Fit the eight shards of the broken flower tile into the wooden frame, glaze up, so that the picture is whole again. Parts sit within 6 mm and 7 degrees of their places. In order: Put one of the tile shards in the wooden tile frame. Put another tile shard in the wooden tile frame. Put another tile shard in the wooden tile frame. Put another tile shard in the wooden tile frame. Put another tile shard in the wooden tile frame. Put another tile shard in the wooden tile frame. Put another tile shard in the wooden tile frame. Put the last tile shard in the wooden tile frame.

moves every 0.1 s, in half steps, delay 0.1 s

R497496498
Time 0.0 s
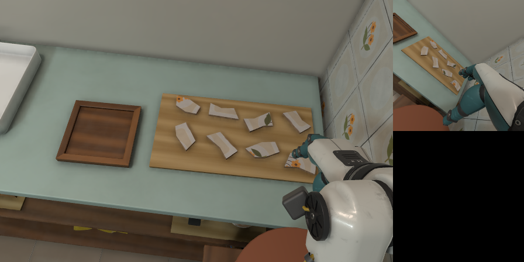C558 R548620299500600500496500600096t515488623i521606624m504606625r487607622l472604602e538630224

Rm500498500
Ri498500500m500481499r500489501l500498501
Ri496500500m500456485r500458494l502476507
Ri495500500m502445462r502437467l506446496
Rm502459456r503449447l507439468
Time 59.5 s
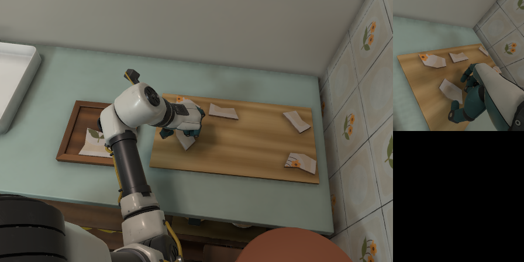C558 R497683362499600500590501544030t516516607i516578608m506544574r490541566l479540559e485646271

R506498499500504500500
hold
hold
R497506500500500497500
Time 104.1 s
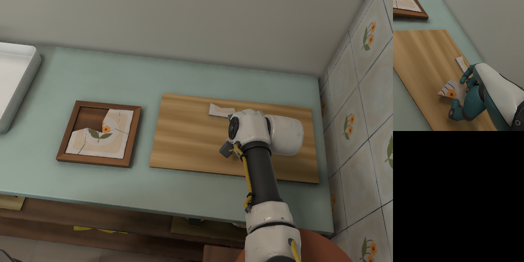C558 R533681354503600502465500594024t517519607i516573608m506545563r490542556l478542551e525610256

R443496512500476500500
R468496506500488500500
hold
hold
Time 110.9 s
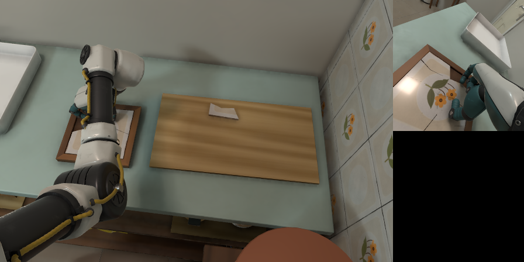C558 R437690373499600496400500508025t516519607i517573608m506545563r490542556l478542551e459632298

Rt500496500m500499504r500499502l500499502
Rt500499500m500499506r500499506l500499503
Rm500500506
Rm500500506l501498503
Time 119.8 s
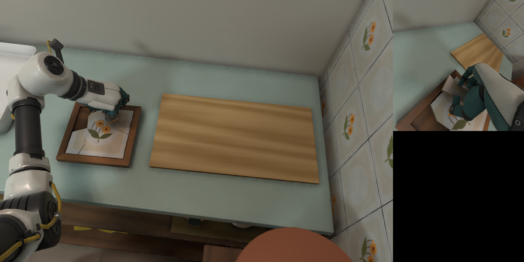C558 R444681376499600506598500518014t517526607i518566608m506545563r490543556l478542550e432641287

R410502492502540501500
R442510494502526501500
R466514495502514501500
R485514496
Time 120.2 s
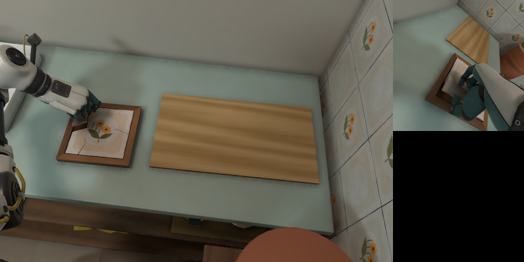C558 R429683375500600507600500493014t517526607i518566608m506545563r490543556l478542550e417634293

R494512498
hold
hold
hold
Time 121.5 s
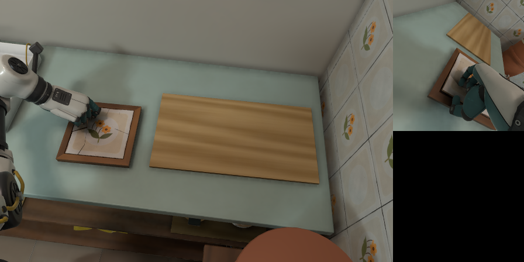C558 R428689374501600509600499492014t517526607i518566608m506545563r490543556l478542550e417634293

R502498494494500501500
R502500497486500502500
R501500498484500501500
hold
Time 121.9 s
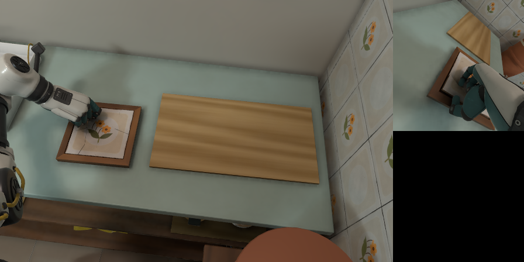C558 R428690374501600504600500492014t518526607i518566608m506545563r490543556l478542550e417633295

hold
hold
Rt500506498i500494498
Rt500501499i500499499
Rt500498500i500502500
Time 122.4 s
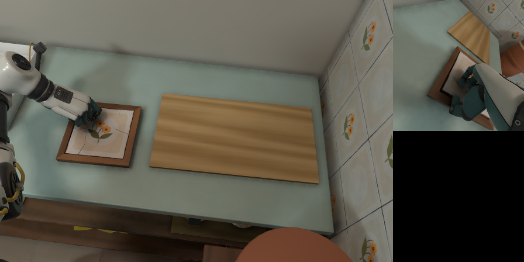C558 R428690374501600502600499492014t518526607i518565608m506545563r490543556l478542550e417632296

Rt500496500i500504500
Rt499493500i499508500m500500501r500499501l500500501
Rt497491501i498511500m500499505r500498504l500499503
Rt498493500m500498507r500499503l501497504
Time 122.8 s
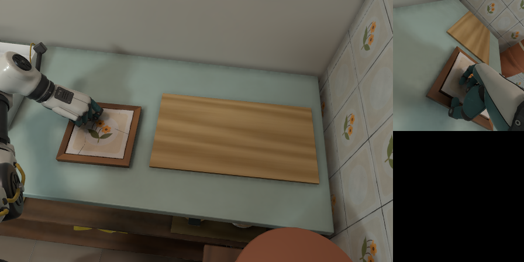C558 R429690374501600501600499492020t518522607i518569608m506545563r490543556l478542551e417632296

Rt499497500m500499507r500498506l500499504
Rm500500506r500499504l500499502
Rl500500502
Rr500500502
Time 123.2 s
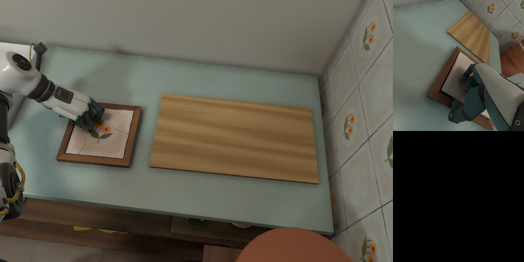C558 R429690374501600502600499492030t516516608i516578608m506543571r490540562l478540555e417632296

Rm500500501r500500502l501500502
R498494499r500500502
R498486499r500500502l500500502
R500474497l500500502
R499458494499500502500
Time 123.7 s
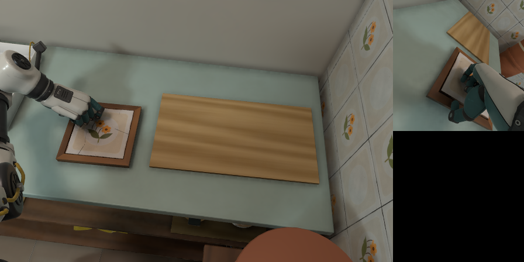C558 R429689374501600502600499492030t516516607i516578608m506543574r490540565l478539558e417632296

R499444492
R499434484
R502430474
R502428464
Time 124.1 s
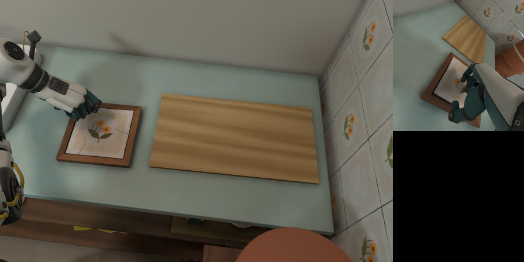C558 R429678372500600501600500492030t516516607i516578608m506543574r490540566l479539559e417633295

R503430457497500500500
R501442456
R502454461
R501474473
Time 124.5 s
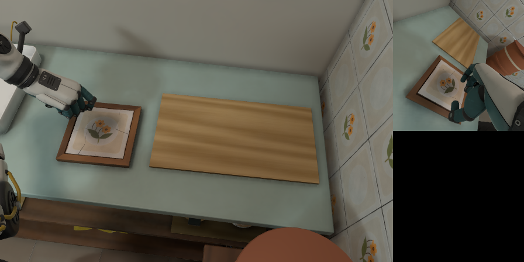C558 R430666364499600500600501492030t516516607i516578608m506543574r490540566l479539559e416636290

R500486483501498498500
R499496492
hold
hold
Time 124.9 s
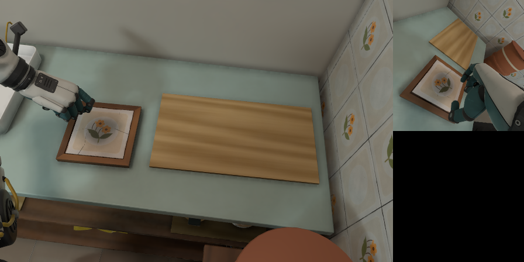C558 R430664362500600501600500493030t516516607i516578608m506543574r490540566l479539559e415637287

hold
hold
hold
hold
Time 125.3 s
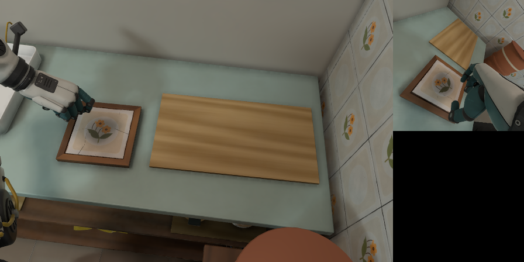C558 R430664362500600501600500493030t516516607i516578608m506543574r490540566l479539559e415637287

hold
hold
hold
hold
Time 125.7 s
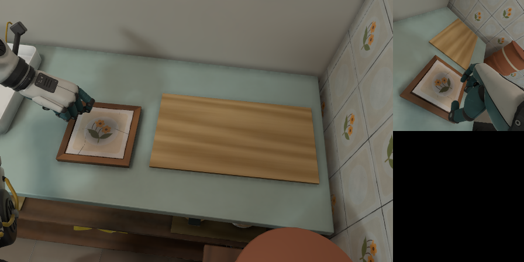C558 R430664362500600501600500493030t516516607i516578608m506543574r490540566l479539559e415637287

done
